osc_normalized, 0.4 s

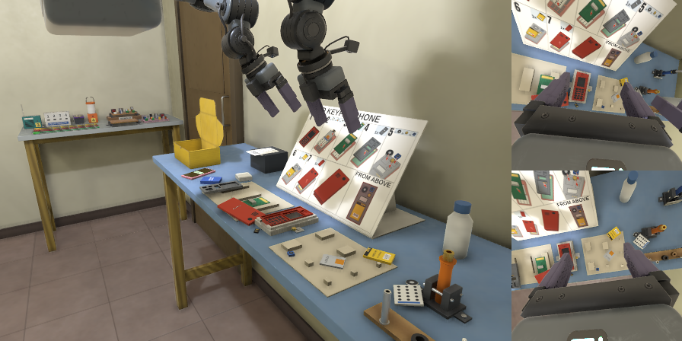R 430 -194 1255, 46 -1 -89, -1 -100 0, 94. L 440 23 1262, 55 -20 -81, 1 -97 25, 94. Base. Camera -99 -756 1382, 47 83 -30, 86 -50 -2

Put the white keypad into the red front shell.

[0.000, 0.000, 0.000, 0.000, 0.000, 0.000, -1.00, -0.032, 0.311, -0.040, 0.306, 0.083, -0.052, -1.00, 0.000, 0.000, 0.000]
